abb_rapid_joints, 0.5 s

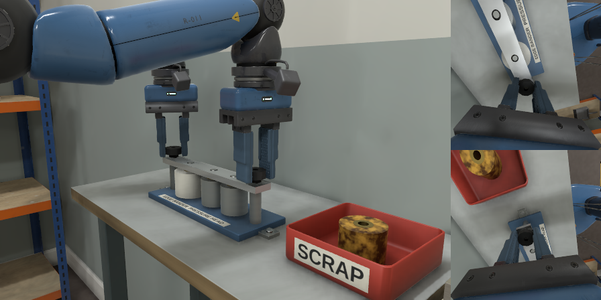R joints 15 5 98 0 -104 -90, 454 -314 92, 0 0 -100, -97 26 0, 31. L joints -37 25 71 0 -96 90, 481 -91 91, 0 0 -100, -79 61 0, 30. Torso joints 791. Base. Camera 30 -657 239, 71 67 -21, 69 -73 -1
T_ROB_R: MoveAbsJ [14.7,5.2,98.3,-0.2,-103.6,-89.6], vmax, fine, tool0;
T_ROB_R: g_MoveTo 30.7;
T_ROB_L: MoveAbsJ [-37.4,24.6,70.9,-0.1,-95.5,89.6], vmax, fine, tool0;
T_ROB_L: g_MoveTo 30.0;
Set_torso [791.0];
Set_base [0.0,0.0,0.0];

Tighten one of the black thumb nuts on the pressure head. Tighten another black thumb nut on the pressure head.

T_ROB_R: MoveAbsJ [14.7,5.1,98.3,-0.2,-103.4,-27.3], vmax, fine, tool0;
T_ROB_R: g_MoveTo 0.0;
T_ROB_L: MoveAbsJ [-37.5,24.5,71.2,-0.1,-95.6,27.4], vmax, fine, tool0;
T_ROB_L: g_MoveTo 0.0;
Set_base [0.0,0.1,0.0];
